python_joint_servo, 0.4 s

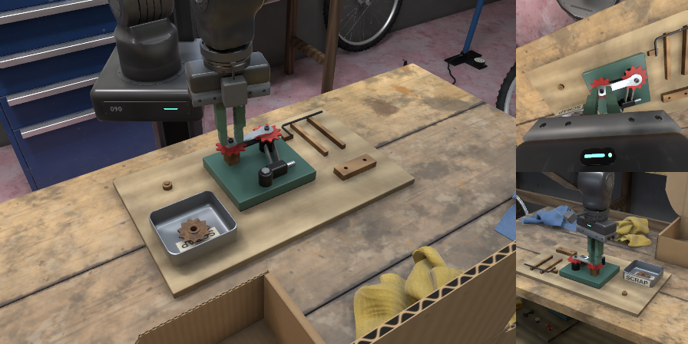R joints -34 34 85 0 61 -163, 502 222 85, 0 0 -100, -30 95 0, 14. Torso joints 426. Camera 1066 269 491, -76 -1 -65, -1 100 0
arm.servo_j([-0.598, 0.599, 1.487, -0.002, 1.057, -2.846])
arm.gripper.move(0.014)
torso.move(0.426)

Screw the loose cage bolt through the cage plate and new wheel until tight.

arm.servo_j([-0.597, 0.601, 1.486, -0.002, 1.058, -2.858])
arm.gripper.move(0.000)
